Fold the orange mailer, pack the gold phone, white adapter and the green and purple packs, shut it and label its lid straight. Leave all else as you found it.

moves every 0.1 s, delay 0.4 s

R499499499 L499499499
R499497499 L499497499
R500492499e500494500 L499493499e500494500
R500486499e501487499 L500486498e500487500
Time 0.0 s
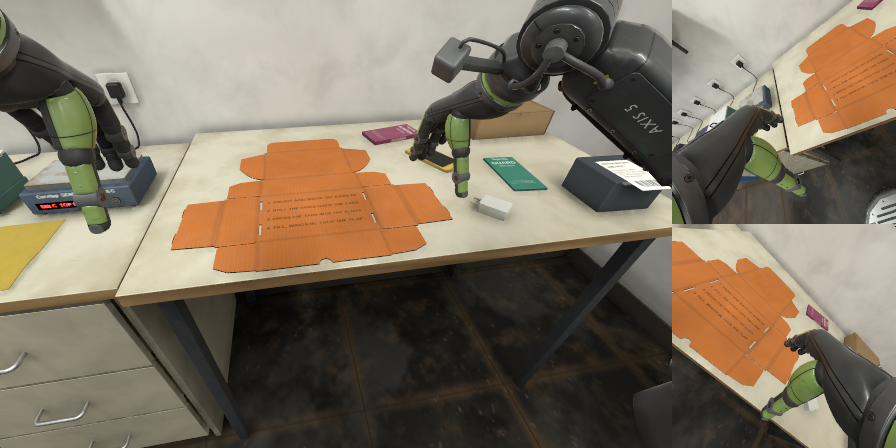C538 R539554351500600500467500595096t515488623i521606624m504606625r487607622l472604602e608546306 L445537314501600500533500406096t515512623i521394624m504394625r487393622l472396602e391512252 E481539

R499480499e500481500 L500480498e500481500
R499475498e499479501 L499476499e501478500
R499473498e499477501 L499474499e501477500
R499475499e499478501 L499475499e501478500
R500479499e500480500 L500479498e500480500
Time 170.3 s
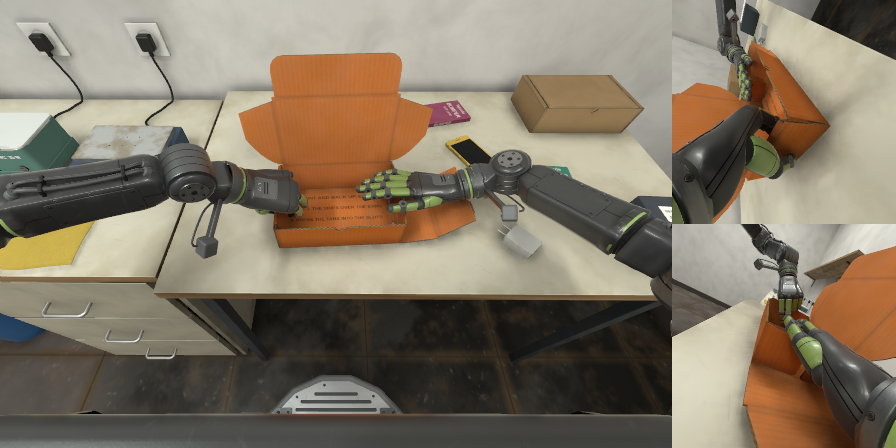C554 R531624342448585486414450514029t556604574i527643597m504654602r482644597l459623582e611579286 L473619344498589545400499497014t516471624i523441624m506443623r489457554l478458551e387562289 E500555

Rt498500502 L499520498
Rt500500501l501499502
Rt499500501l501499502
Rt500500501l501499503
Rt498500501
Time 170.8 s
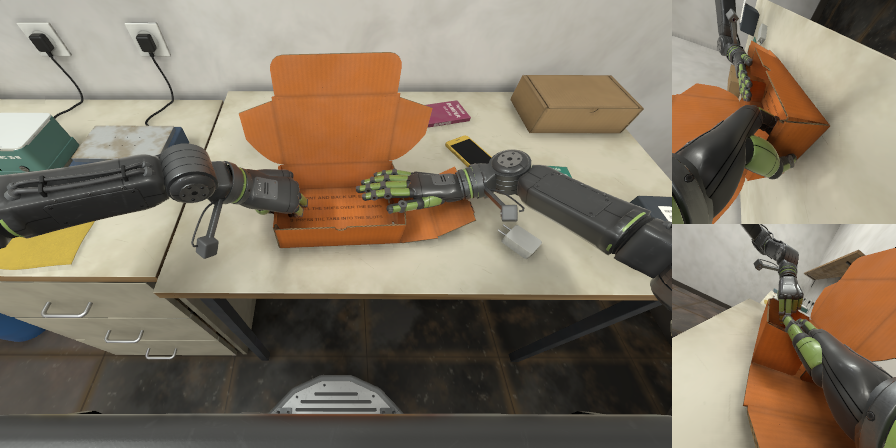C554 R531624342448584486414450514030t557603574i527643597m504654602r482644597l460624582e611579286 L473620345497589545400499497014t516471624i523441623m506443623r489457553l478458551e387562289 E500555

Rt499500501l500498503
Rt498501500l500497504
Rl499497503
Rt499501500l499497503 L498520498
L498521498
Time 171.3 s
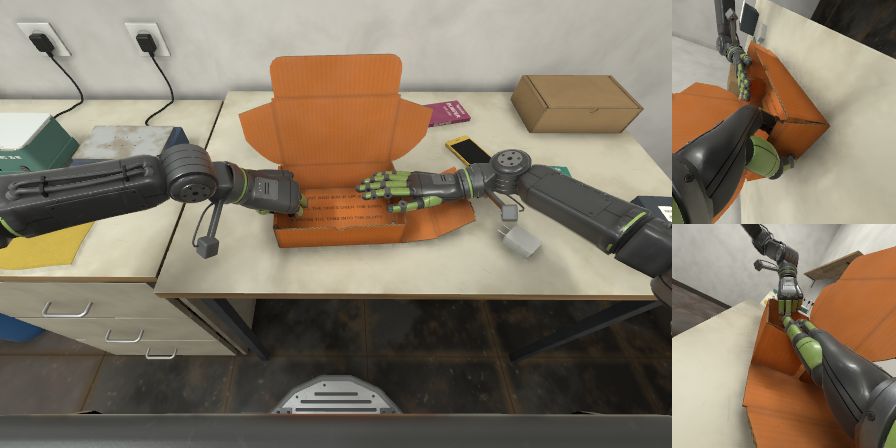C554 R531624342448584486415450514030t556603575i527643597m504654602r482644597l461625583e611579286 L473620345497589546400499497014t516471624i523441623m506443623r489457553l478458551e387562289 E500555

Rl499498502 L498522498
Rt498501500 L498523498
Rl500499502 L498524498
hold
Rt499500500
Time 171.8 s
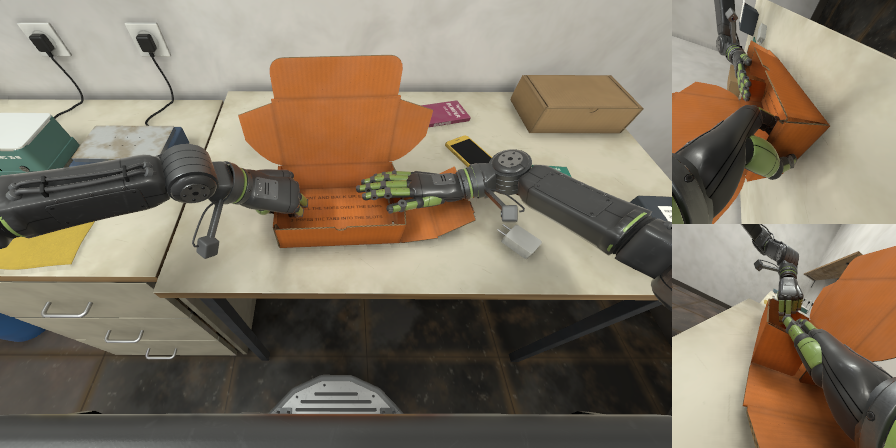C554 R531624342448585487415450513030t556604575i527643597m504654602r482644597l460622586e612579286 L473620345497589546400499497015t516472624i523441623m506443623r489457553l478458551e387562289 E500555

Rt500499500l499499501
Rt499500500l499499501
hold
Rt499500500
Rt498500500l499499501 L499501502500500500500
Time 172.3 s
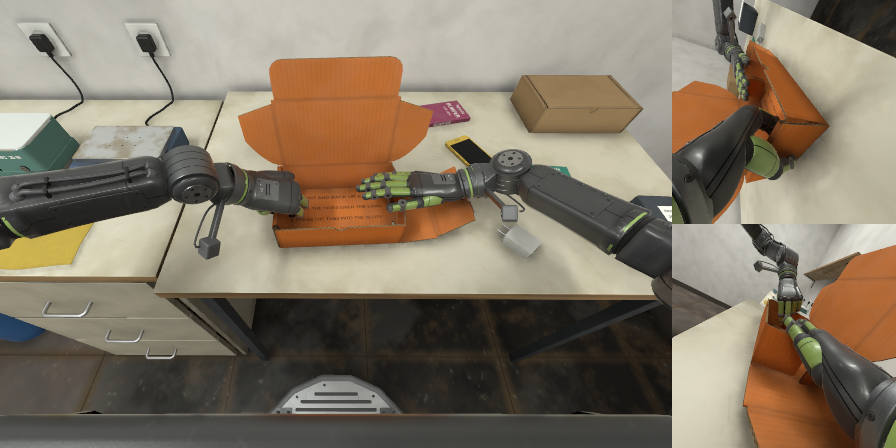C554 R531624342448585487415450513029t555604574i527643597m504654602r482644597l460623585e611579286 L473620345497589546400498497016t515473624i523441623m506443623r489457553l478458551e387562290 E500555

hold
Rt501500500l499499501 L501502502m500501499
Lt500485496i500502500
Rt502500500l499498502
Rt501500501 L500499499500500500500m500501500
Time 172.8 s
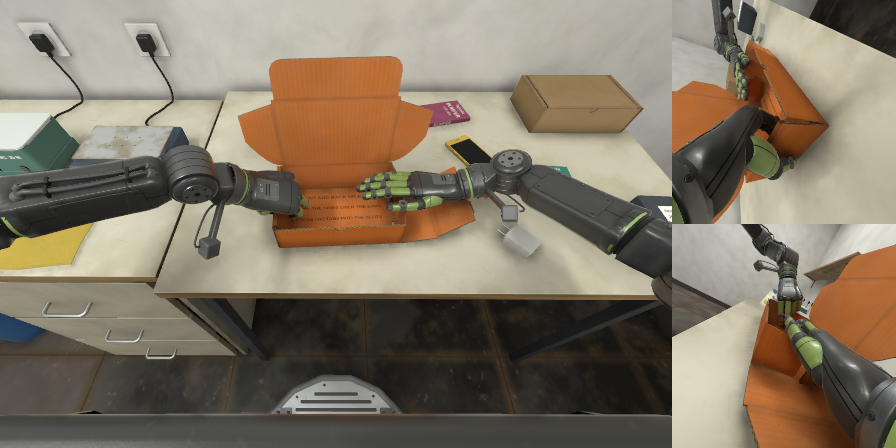C554 R531624342448585487415450513029t553604574i527643597m504654602r482644597l460624585e611579285 L473620345495589545400496497015t515472624i523441624m506443623r490457554l478458551e387562290 E500555

Rt500500501l499497502
Rt501499501l499497502 L501500500i499502499
Lt499486496
Rt501499501l500498502 L500499499500500500500m500501499
Rt501499501
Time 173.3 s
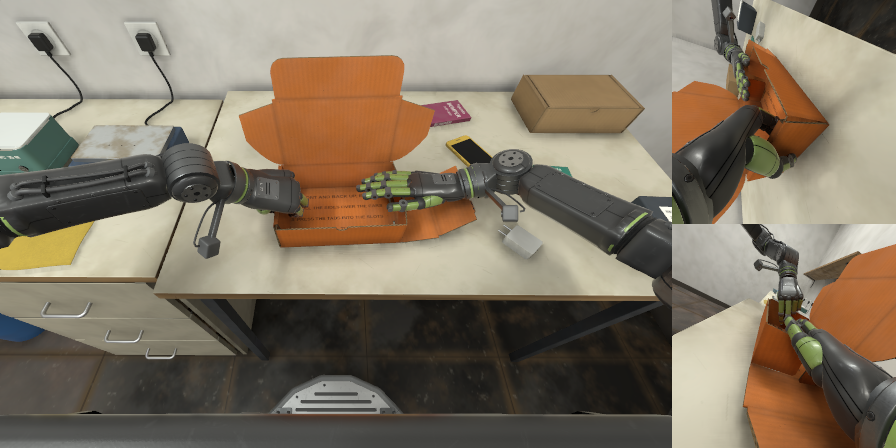C554 R531624342448585487415450513029t555604574i527643597m504654602r482644597l460623585e612579285 L473620345496589546400496497013t516470624i523441624m506443623r490456555l478458551e387562289 E500555

hold
Rt499500501 Lm500501500
Lt499489497i500501500
Lt499496499
Rt500499501 Lt500501500i500499500m500499500r500500501
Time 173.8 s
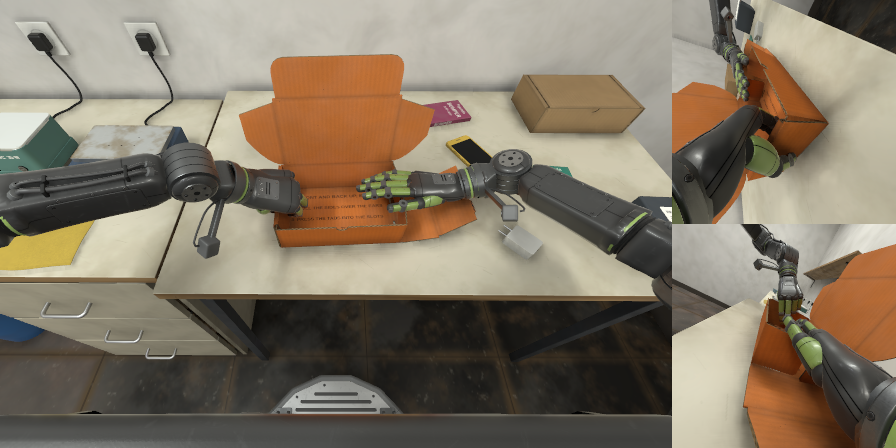C554 R531624342448584486415450514029t557604574i527643597m504654602r482644597l460621587e612579285 L473619344495588547400495497012t516469624i522442624m506443623r490456555l478458551e388562289 E500555

Rl499500501 Lt500503500i500497500m500497500r500499500
Rt499500501 Lt500504500i500495500m500494500r500499500
Lt500506500i500490501m500489501r500500503l500501503
Rl499500501 Lt499505500i501489501m500490502r500503506
Lt499503500i501489501r500503507l501502506
Rt499500501 Lt499500500i501492501m500497501
Rl500498503 Lr500501504l500500503
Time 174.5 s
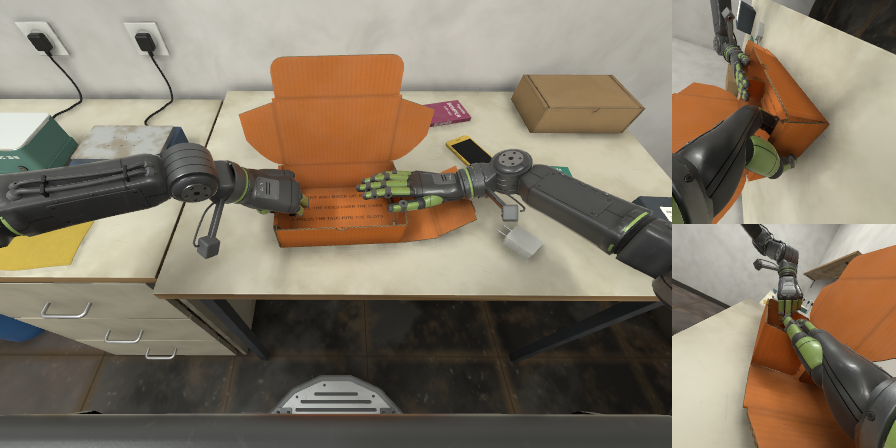C554 R531624342448584486415450514030t556603574i527643597m504654602r482644597l460622586e612579285 L473619344495588546400496497019t516473624i523439624m506441623r490456555l478458551e387562289 E500555

Rl500497504 Li500501500r500502507l500500502
Rt498500500 Li500505500m500499500r500501509
Lr500502508
Rt499500500l500496504 Li500504500r500500507l501500501
Rt499501500 Li500504500
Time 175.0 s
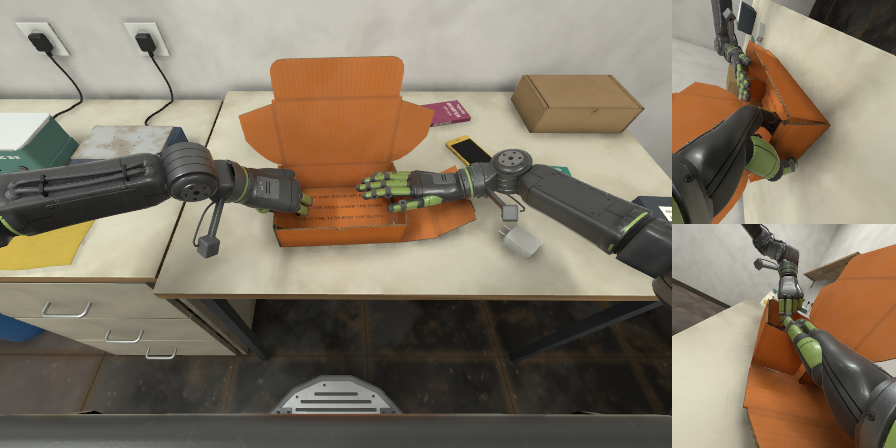C554 R531624342448585487415450513030t557603575i527643597m504654602r482644597l460624584e612579285 L474619345496588547400496497035t515477624i524424626m506430625r490459561l478461557e387562289 E500555

Rt502500500l499499500
Rt500500499l498501498 Lr500500502
Rt501500500l498502497 Li500502499
Rl498501497 Lr500500501
Rt501500500l498501497 Lr500501500
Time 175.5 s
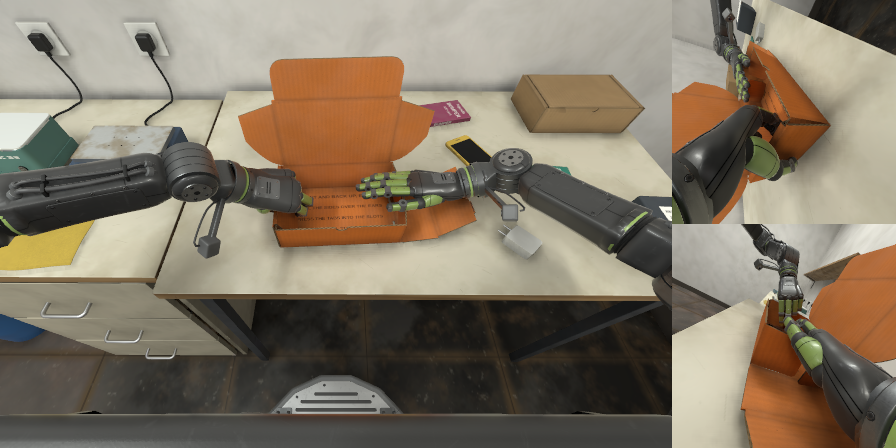C554 R531623342448585487415450513029t555604575i527643597m504654602r482644597l461621588e612579285 L474619345495588547400496497033t515477624i524429626m506429625r490460570l479461559e387562289 E500555

Rl498500498 L498502500t500498500i500501500m500502500r500501496
Rt499500500l498500498 L498507498498499498500t500495499i500502500r500500496
Rt501500500l498500498 L497512497497499497500t501491498i499504499m500503499r500500496l500500498
Rt500500501l497500497 L496507497497499498500t501490498i499505499m500503499r500500497
Rl497500496 L496500497498499499500i499503499r500500497l501500497
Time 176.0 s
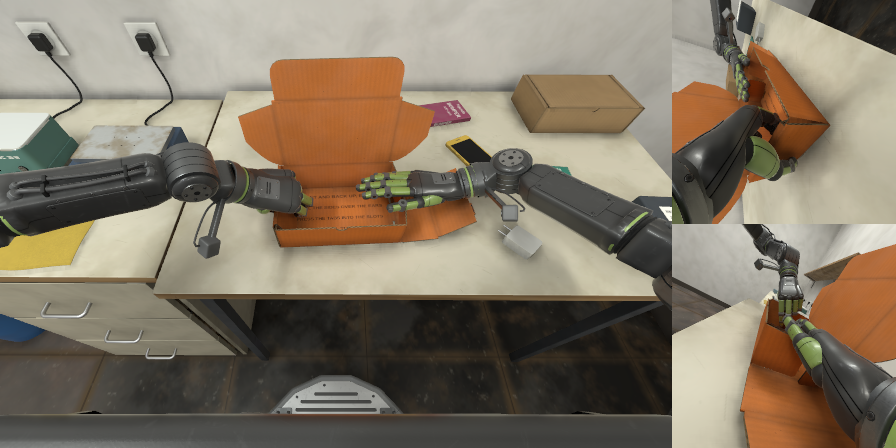C554 R531623342448585488415450513029t556604574i527643597m504654602r482644597l461623585e612579285 L474619345495588547400496497032t515477625i524430625m506429625r490460571l479461559e387562289 E500555

Rl498499498 L497494498499499499500t502490498i500502500m500502500r500500497
Rt498500501 L498489499r500500497l501499498
Rl500501498 L498490500t501492498r500500497l500500498
Rt498500501l501500499 L499494500t500494499i500499500m500499500r500500497l500500498
Rl501500500 Lt500495499m500498500r500500497l500500498
